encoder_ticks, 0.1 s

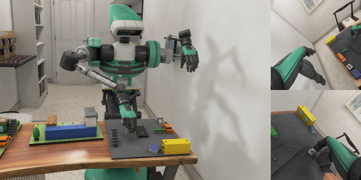R joints 95 29 -113 97 46 -48 74, 539 -20 820, 0 1 -100, 95 31 0, 8, tips 16 35 124, 23 59 125, 6 57 125, -9 40 60, -21 39 55. L joints -37 80 80 136 89 -90 36, 361 328 1125, 0 -1 -100, -100 1 0, 96, tips 15 12 123, 21 -106 124, 4 -106 125, -13 -107 122, -28 -104 102. Torso joints 250. Base. Camera 1654 -231 1336, -95 19 -25, 19 98 5
3130,2378,760,3156,2571,1498,2888,8,16,35,124,23,59,125,6,57,125,-9,40,60,-21,39,55,1625,2954,2963,3597,3058,1023,2453,96,15,12,123,21,-106,124,4,-106,125,-13,-107,122,-28,-104,102,250,0,0,2048

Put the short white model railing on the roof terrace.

3194,2457,754,3233,2618,1484,2860,0,17,46,121,22,53,123,6,52,123,-10,40,58,-21,40,53,1622,2952,2960,3599,3055,1025,2454,96,15,12,123,21,-106,124,4,-106,125,-13,-107,122,-28,-104,102,251,0,0,2048
